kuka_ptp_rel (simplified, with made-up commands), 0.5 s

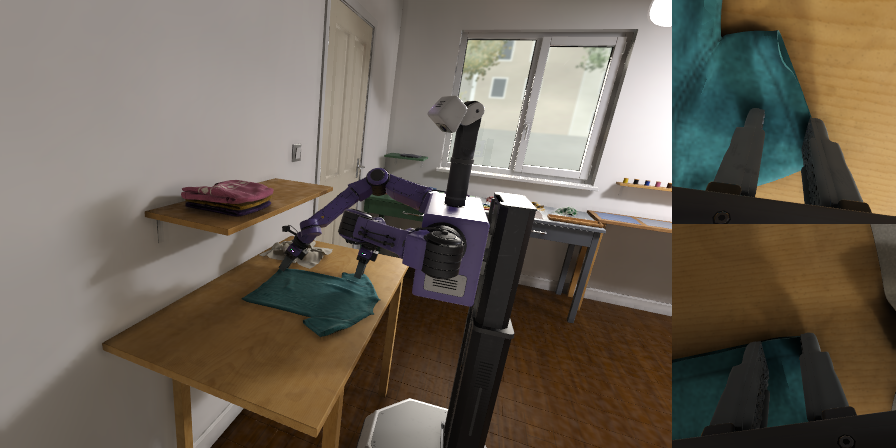R joints 107 19 42 81 70 44 61, 664 -140 19, 50 -1 -86, -1 -100 0, 27. L joints 91 -23 72 74 -70 -88 -55, 364 -217 17, 20 0 -98, -1 -100 0, 31. Torso joints 667. Base. Camera 90 1126 638, 27 -92 -29, -95 -30 7

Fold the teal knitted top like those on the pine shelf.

R: PTP_REL {A1 -0.37, A2 -0.85, A3 0.22, A4 -0.56, A5 -0.16, A6 0.20, A7 0.46}
R: GRIP(19.0)
L: PTP_REL {A1 0.46, A2 1.08, A3 -0.19, A4 1.49, A5 -0.21, A6 0.51, A7 0.22}
L: GRIP(20.2)
